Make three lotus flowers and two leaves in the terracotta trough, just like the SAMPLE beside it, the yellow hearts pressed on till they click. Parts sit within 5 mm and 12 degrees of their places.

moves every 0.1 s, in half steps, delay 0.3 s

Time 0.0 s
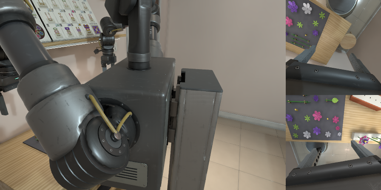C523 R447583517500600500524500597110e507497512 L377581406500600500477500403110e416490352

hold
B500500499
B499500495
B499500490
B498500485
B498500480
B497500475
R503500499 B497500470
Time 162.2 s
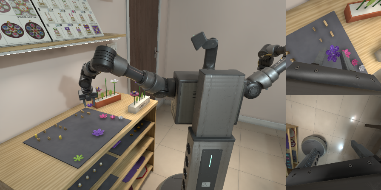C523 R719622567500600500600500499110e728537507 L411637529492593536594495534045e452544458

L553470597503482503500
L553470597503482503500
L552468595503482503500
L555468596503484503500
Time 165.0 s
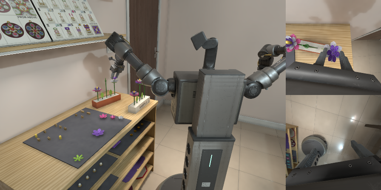C523 R719622567500600500600500499110e728536507 L440615612467589532569500572039e457535531

hold
L500502500
hold
hold
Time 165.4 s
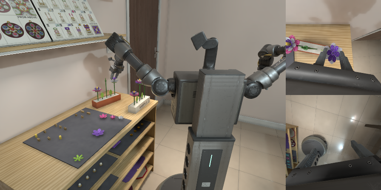C523 R719622567500600500600500499110e728536507 L440617613466588533569500572039e456536532

L500504500
L500506500500500500525
hold
L500502500
hold
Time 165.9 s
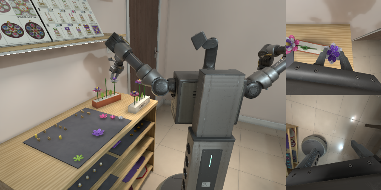C523 R719622567500600500600500499110e728536507 L440617613467588533569500572039e456536532

hold
hold
L503498497
L513488488
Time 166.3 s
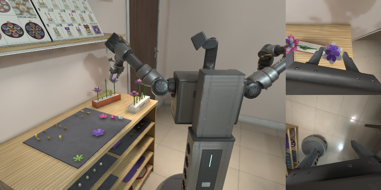C523 R719622567500600500600500499110e728536507 L440618613466588533569500572064e456536532

L523480472500502500500
L529486445500510500500
L525500419498518499497
L512522402497528497500
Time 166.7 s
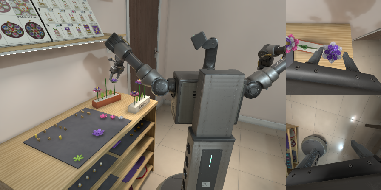C523 R719622567500600500600500499110e728536507 L440617612467588533569500572064e456536531

L500538398496532495500
L496552399496534495497
L497552403497534497500e446576385
L499552402499536498497e468562382
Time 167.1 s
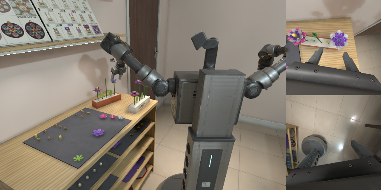C523 R719623567500600500600500499110e728536507 L445617598471589536577500563061e450536516

L499550402499534498500e486544381
L499550400499534498497e503530380
L497552401499534498500e514524383
L497552401500534500497e524520388
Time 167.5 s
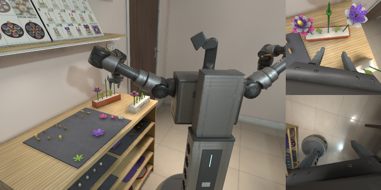C523 R719622567500600500600500499110e728537507 L444627577482590541590498543055e438551492

L500552398500534500500
L504550396502532499497
L506546398502532501500
L512544404503532503500
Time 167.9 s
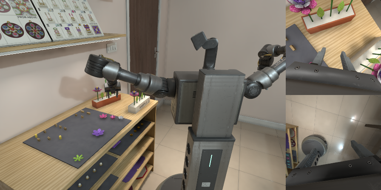C523 R719622567500600500600500498110e728537507 L444637557493590544598498519049e440557468

L517542413501528504500
L515538441501520502500
L507532469501510502500
L501522491
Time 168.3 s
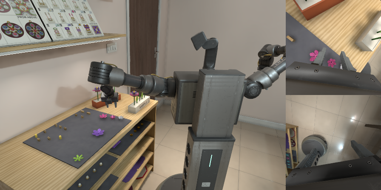C523 R719622567500600500600500499110e728537507 L445647537503589546600499497046e449560448

hold
hold
hold
L501512498
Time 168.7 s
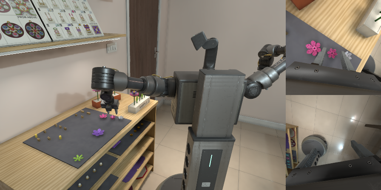C523 R719622567500600500600500499110e728537507 L447653529506588547599500487046e452564441

L499526498
L500532500
L500528500
L500516500
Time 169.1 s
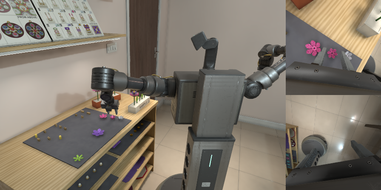C523 R719622567500600500600500499110e728537507 L447654529506588547599500488046e452564441

hold
hold
L502500499500500500497
L500500500500500500496
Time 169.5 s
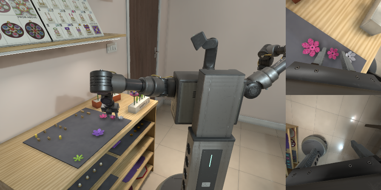C523 R719622567500600500600500499110e728537507 L447660529506588547599500488046e450568442

L500500500
hold
L500500500500500500497
hold
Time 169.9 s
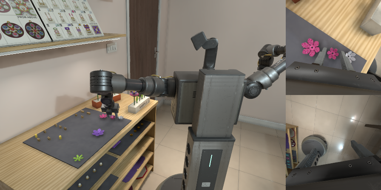C523 R719622567500600500600500499110e728537507 L447660529506588547599500488042e450568442

L500500500500500500497
hold
L500496500
L500478500500500500497
